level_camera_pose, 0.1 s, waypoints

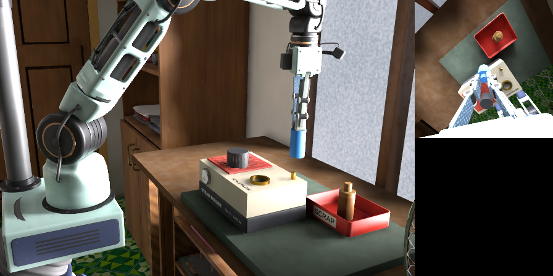R 228 243 996, 0 100 1, 7 1 -100, 17. Base. Camera 494, 0 28 96, 100 0 0
R557561499500600501507501400017 B500500500

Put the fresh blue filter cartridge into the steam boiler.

R534561481499600501507501400000
